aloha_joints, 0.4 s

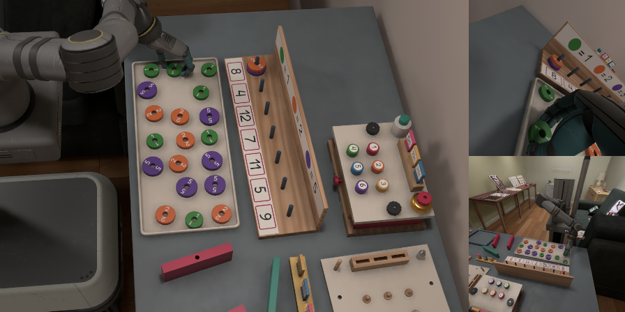R joints -145 -66 -109 130 63 -78 -56, 420 134 18, 0 0 -100, 93 -37 0, 32, tips 12 17 105, 18 61 105, 3 62 105. Torso joints 497. Base. Camera 385 -813 1226, 10 50 -86, 99 -10 6
[-2.538, -1.153, -1.907, 2.264, 1.094, -1.364, -0.982, 0.40, 0.012, 0.017, 0.105, 0.018, 0.061, 0.105, 0.003, 0.062, 0.105, 0.497, 0.000, 0.000, 0.000]

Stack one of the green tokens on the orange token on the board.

[-2.511, -1.123, -1.846, 2.264, 1.158, -1.378, -1.010, 0.18, 0.014, 0.028, 0.102, 0.018, 0.054, 0.104, 0.004, 0.059, 0.104, 0.497, 0.000, 0.000, 0.000]
